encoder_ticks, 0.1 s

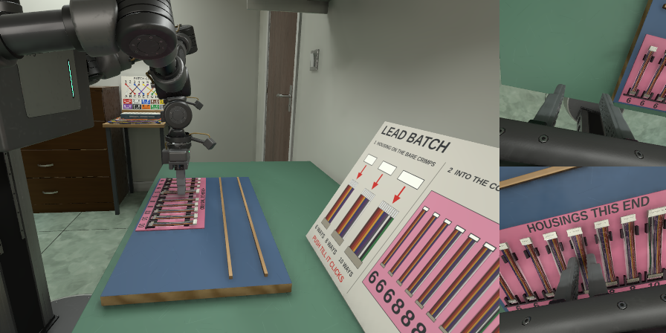R joints 102 -5 -115 101 -62 6 7, 441 11 44, 1 0 -100, 14 -99 0, 13. L joints 114 39 -116 141 -70 4 16, 369 257 121, 0 0 -100, 13 -99 0, 50. Torso joints 643. Camera 625 -760 339, 1 96 -28, 100 0 2
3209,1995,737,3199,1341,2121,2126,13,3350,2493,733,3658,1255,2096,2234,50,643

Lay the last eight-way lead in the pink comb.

3209,1995,737,3197,1340,2122,2128,0,3350,2493,733,3657,1255,2096,2234,50,643
